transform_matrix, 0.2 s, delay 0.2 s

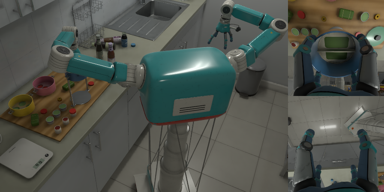R 361 -343 300, 0 -1 -100, 0 100 -1, 126, tips 0 -73 123, 72 0 123, 0 72 123, -72 0 123. L 321 531 243, 0 1 -100, 99 16 0, 126, tips 0 70 124, 67 0 123, 0 -69 123, -71 0 123. Base. Camera -1024 445 1167, 74 -17 -66, -21 -98 2
right matrix: -1.000 -0.001 0.002 0.361 -0.001 1.000 -0.005 -0.343 -0.002 -0.005 -1.000 0.300; gripper: 0.126; thumb: 0.000 -0.073 0.123; index: 0.072 0.000 0.123; middle: 0.000 0.072 0.123; ring: -0.072 0.000 0.123
left matrix: -0.159 0.987 0.004 0.321 0.987 0.159 0.005 0.531 0.005 0.005 -1.000 0.243; gripper: 0.126; thumb: 0.000 0.070 0.124; index: 0.067 0.000 0.123; middle: 0.000 -0.069 0.123; ring: -0.071 0.000 0.123
base: 0.000 0.000 0.000

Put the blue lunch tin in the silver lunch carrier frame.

right matrix: -1.000 -0.001 0.001 0.361 -0.001 1.000 -0.005 -0.344 -0.001 -0.005 -1.000 0.300
left matrix: -0.160 0.987 0.010 0.322 0.987 0.159 0.009 0.533 0.008 0.011 -1.000 0.211; gripper: 0.111; thumb: -0.001 0.052 0.128; index: 0.035 0.007 0.125; middle: -0.004 -0.046 0.128; ring: -0.043 0.007 0.128
